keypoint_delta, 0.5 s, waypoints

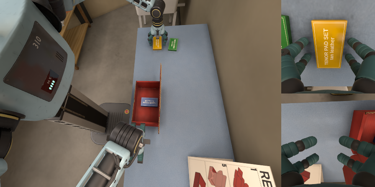R -74 551 22, 0 100 0, 8 0 100, 34, tips 19 -25 109, 19 25 110, -19 25 110, -19 -25 109. L 35 662 657, 0 100 0, -100 0 7, 73, tips 19 44 131, 19 -45 131, -19 -44 131, -19 45 131. Base. Camera 682, -11 91 39, 99 12 0

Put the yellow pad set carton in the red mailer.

R500500500500500495501500504t500500500i500500500m500500501r500500500 L500504499496501500505501500t500500500i500500500m500500500r500500500 B500500500
